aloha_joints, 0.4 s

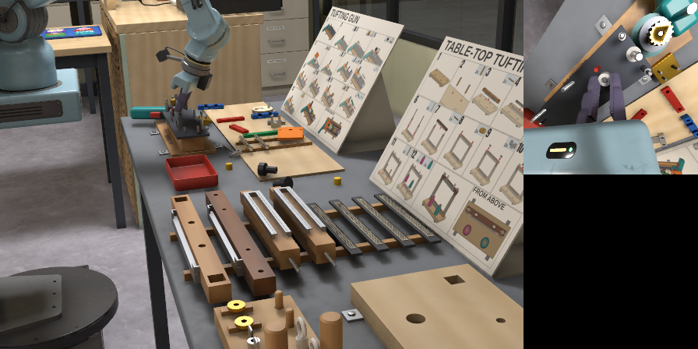R joints 27 48 -7 107 -10 57 -22, 418 -220 826, -35 20 -91, 50 87 0, 16. Torso joints 521. Base. Camera 188 -1858 1218, 23 91 -33, 96 -26 -4
[0.465, 0.833, -0.114, 1.872, -0.172, 1.004, -0.384, 0.22, 0.521, 0.000, 0.000, 0.000]

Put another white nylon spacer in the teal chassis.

[0.467, 0.856, -0.112, 1.871, -0.163, 0.979, -0.378, 0.12, 0.521, 0.000, 0.000, 0.000]
